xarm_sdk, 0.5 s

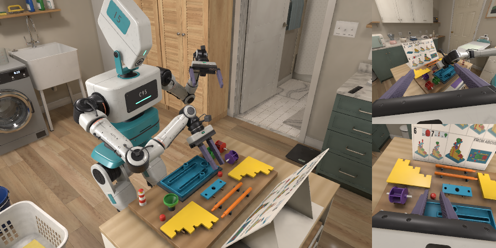R 535 24 80, 66 -8 -74, -13 -99 0, 36. L 320 280 317, 64 -72 -28, -72 -68 14, 128. Camera 987 -792 832, -52 69 -51, 81 59 -3
right.set_servo_cartesian([534.8, 23.8, 80.5, 179.9, -42.1, -7.1])
right.set_gripper_position(236)
left.set_servo_cartesian([320.1, 279.9, 316.9, 153.5, -72.0, -20.9])
left.set_gripper_position(850)

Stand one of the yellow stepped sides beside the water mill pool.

right.set_servo_cartesian([547.9, 22.9, 46.1, 179.8, -42.1, -6.8])
left.set_servo_cartesian([320.2, 279.7, 316.9, 153.6, -72.0, -21.0])
